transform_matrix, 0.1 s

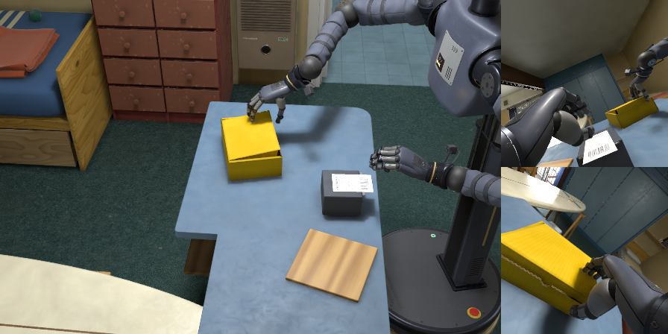R 609 -196 92, 22 -1 -98, 98 -1 22, 72, tips 15 5 125, 22 91 125, 3 92 125, -13 90 122, -27 92 108. L 348 157 152, 71 -48 -51, -54 8 -84, 24, tips 15 -27 125, 21 -66 125, 4 -66 125, -13 -67 122, -27 -69 109. Base. Camera 878 1428 1236, -10 -77 -63, -99 15 -2
right matrix: 0.012 0.976 0.217 0.609 1.000 -0.011 -0.005 -0.196 -0.003 0.217 -0.976 0.092; gripper: 0.072; thumb: 0.015 0.005 0.125; index: 0.022 0.091 0.125; middle: 0.003 0.092 0.125; ring: -0.013 0.090 0.122; little: -0.027 0.092 0.108
left matrix: -0.444 -0.543 0.713 0.348 -0.873 0.081 -0.481 0.157 0.203 -0.836 -0.510 0.152; gripper: 0.024; thumb: 0.015 -0.027 0.125; index: 0.021 -0.066 0.125; middle: 0.004 -0.066 0.125; ring: -0.013 -0.067 0.122; little: -0.027 -0.069 0.109
base: 0.000 0.000 0.000

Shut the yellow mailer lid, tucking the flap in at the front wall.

right matrix: 0.012 0.982 0.186 0.606 1.000 -0.012 -0.001 -0.194 0.001 0.186 -0.982 0.080; gripper: 0.075; thumb: 0.015 0.002 0.124; index: 0.022 0.092 0.125; middle: 0.005 0.093 0.125; ring: -0.013 0.093 0.122; little: -0.027 0.094 0.107
left matrix: -0.468 -0.500 0.729 0.321 -0.866 0.093 -0.492 0.163 0.178 -0.861 -0.476 0.123; gripper: 0.025; thumb: 0.015 -0.027 0.124; index: 0.021 -0.067 0.125
